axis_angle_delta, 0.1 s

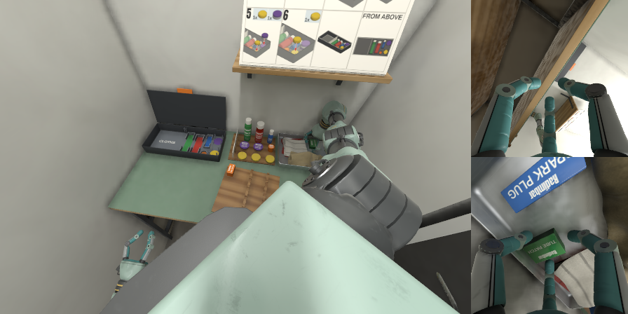R 246 -792 822, 5 -6 -100, 37 93 -4, 64, tips 0 -39 147, 35 21 147, -34 20 147. L 439 111 777, 66 -75 0, 66 58 49, 33, tips 0 25 147, 21 -12 147, -22 -12 147. Base. Head -42 52. Camera 79 -53 1504, 46 -41 -79, -67 -74 0

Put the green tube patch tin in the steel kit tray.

right position: 0.0 0.0 0.7; rotation: -0.61 -0.71 -0.35 0.1; gripper: 6.5; thumb: 0.0 0.0 0.0; index: 0.1 0.1 0.1; middle: 0.0 0.0 0.0
left position: 0.0 0.0 0.0; rotation: -0.99 -0.13 0.01 0.1; gripper: 3.3; thumb: 0.0 0.0 0.0; index: 0.0 0.0 0.0; middle: 0.0 0.0 0.0
base: 0.0 0.0 0.0
